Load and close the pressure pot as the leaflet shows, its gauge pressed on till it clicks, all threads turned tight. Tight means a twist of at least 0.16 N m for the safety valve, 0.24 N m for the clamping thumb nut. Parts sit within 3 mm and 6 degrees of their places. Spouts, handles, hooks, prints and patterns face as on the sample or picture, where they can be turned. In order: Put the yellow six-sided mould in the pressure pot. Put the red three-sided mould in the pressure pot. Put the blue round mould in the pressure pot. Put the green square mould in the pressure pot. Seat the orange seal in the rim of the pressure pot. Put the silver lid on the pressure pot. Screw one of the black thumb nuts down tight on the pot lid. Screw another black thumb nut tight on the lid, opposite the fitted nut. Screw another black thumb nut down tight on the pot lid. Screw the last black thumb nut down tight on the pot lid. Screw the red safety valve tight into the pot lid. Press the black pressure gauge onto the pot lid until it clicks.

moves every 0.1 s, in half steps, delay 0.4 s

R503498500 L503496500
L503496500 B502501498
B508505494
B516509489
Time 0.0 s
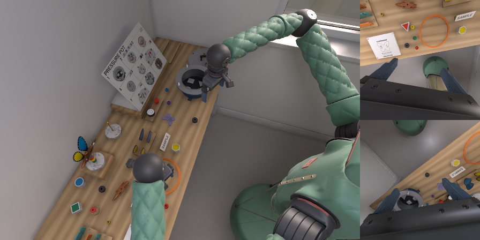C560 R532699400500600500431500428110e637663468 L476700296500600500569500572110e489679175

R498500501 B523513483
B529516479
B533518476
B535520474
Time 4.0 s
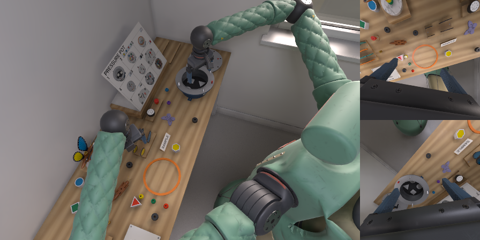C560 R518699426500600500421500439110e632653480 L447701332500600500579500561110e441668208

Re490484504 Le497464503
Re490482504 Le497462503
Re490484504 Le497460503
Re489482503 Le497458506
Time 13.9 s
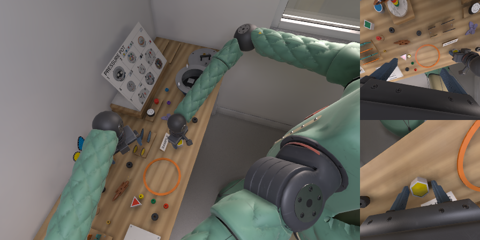C560 R490770370500600500441500419058e574667453 L443696328500600500579500561110e443626203

hold
hold
R503496500499500501494
hold
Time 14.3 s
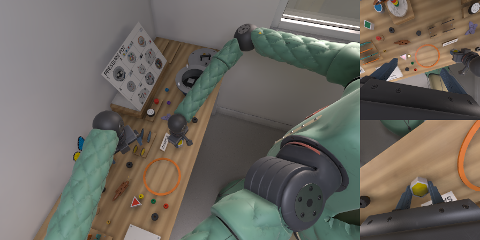C560 R490770370500600501441500419040e574667453 L443696328500600500579500561110e443626203

R503496500500500500500
hold
hold
hold
R503480500
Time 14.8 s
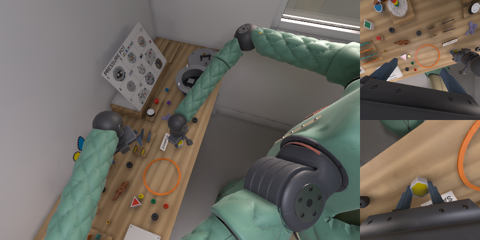C560 R490770370500600500442500419040e574667453 L443696328500600500579500561110e443626203

R503456500
R504426501500504500500
R504404507500510500500
R510388521500518500500
R516388544500522500500
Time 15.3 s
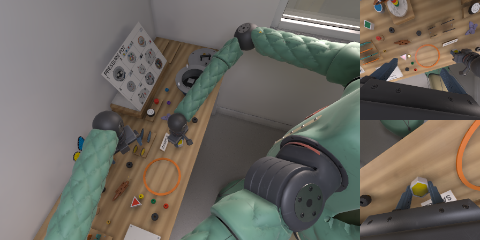C560 R490766370500600500441500419040e574665454 L443696328500600500579500561110e443626203

R525406572500526500500
R533436596499528499500
R538462614499530499500
R540484619500530500500
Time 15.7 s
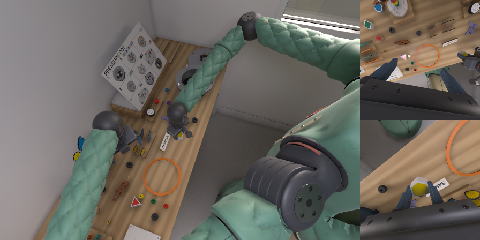C560 R492744375499600500433500426040e579653460 L443696328500600500579500561110e443626203

R539496618500530500500
R538498622500530500500
R539496621501528499500
R539496621503526500500
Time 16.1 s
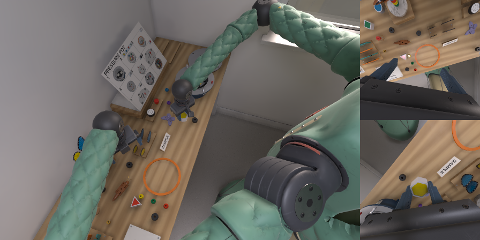C560 R499735397500600500419499442040e596647471 L444696328500600500579500561110e443626203

R539498618501524501500
R540500619500524500500
R542500621500522500500e565492516
R538500614500520500500
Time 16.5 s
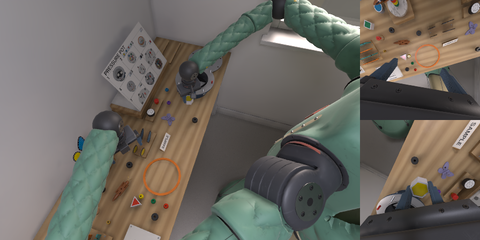C560 R507735423500600500408500460040e615645479 L443696328500600500579500561110e443626203

R532504600500516500500
R527512579500512500500
R516520546
R509526522
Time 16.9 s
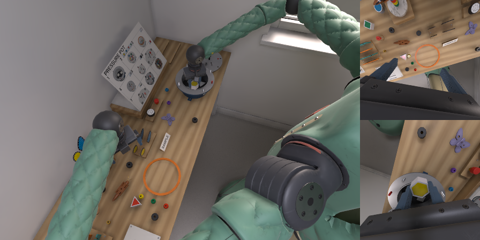C560 R514736448500600500403500475040e631643483 L443696328500600500579500561110e443626203

R503520503503500500500
R503510500
hold
hold
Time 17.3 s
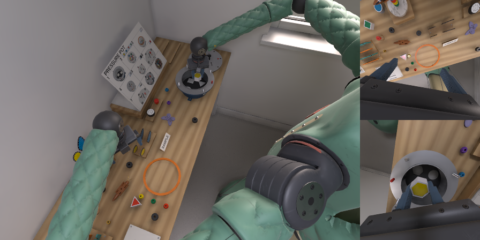C560 R518740460500600499402500481040e637645483 L443696328500600500579500561110e443626202

hold
hold
R501498499
hold
hold
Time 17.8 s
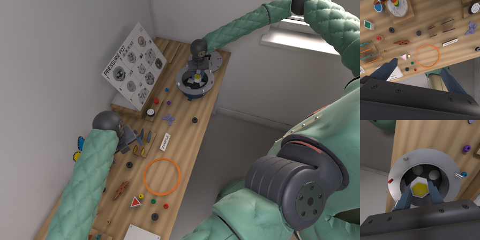C560 R518742460500600501402500481040e636646483 L443696328500600500579500561110e443626203

hold
R507510493
R511526486
R511548483
R510562484
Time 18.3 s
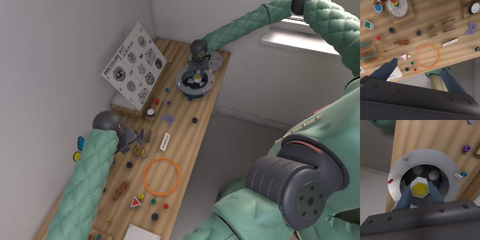C560 R518742460500600501402500481040e636646483 L443696328500600500579500561110e443626203

R508568489499500501500
R507562493e480538489
R506548494e479528491
R504536496e480522492
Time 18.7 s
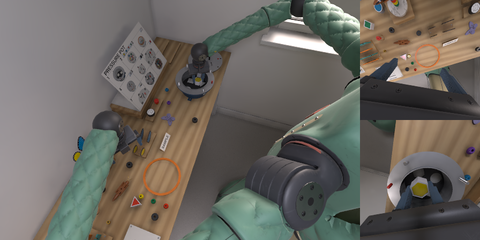C560 R519750457500600500402500481040e635651482 L443696328500600500579500561110e443626203

R503522497
R501512499
R503508500
R503508500
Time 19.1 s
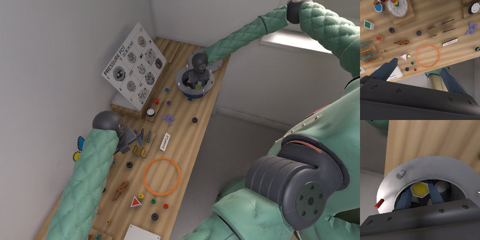C560 R520762456500600500402500481040e634657481 L443696328500600500579500561110e443626203

hold
hold
hold
R503498500500500500510
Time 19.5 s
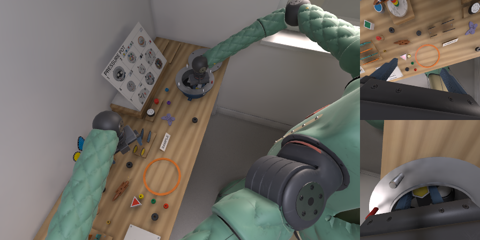C560 R520766455499600500402499481040e633658480 L443696328500600500579500561110e443626203

R503498500500500500507
hold
hold
hold
hold
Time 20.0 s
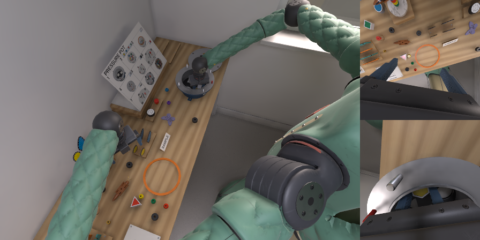C560 R520766456500600500402500481048e633658480 L443696328500600500579500561110e443626203

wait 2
R501476499 L503510489500510500460
R501452499 L501528476500524500460
R503422500 L499550455501544501460
R504396499 L496568441501562501478e526532461
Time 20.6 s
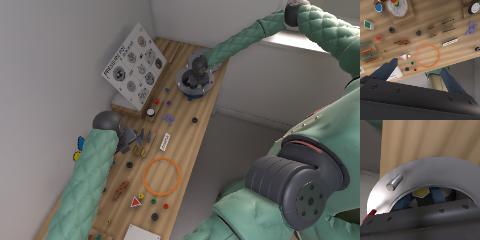C560 R520766456500600500402500481047e633658480 L443696328500600500579500561110e443626203

R511382500 L497578434500578500500
R521378507 L496590429499596501500
R551400516 L494588431499600501500
R584428525e579458510 L495578439500598500500e526518473
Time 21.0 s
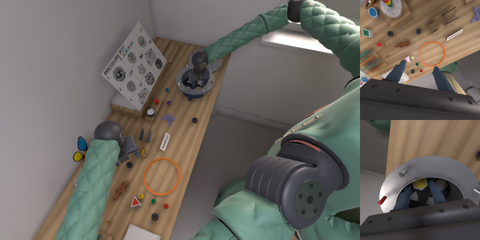C560 R520752455499600500402500481047e636651482 L443706321500600500593500537060e449634195

R611462532e601472505 L498580445500600500500e521514478
R625484537e612482499 L498586448501604501500e513504490
R631498537 L498598453500600503500e496488501
R628498537 L496604460500594503500e478480520
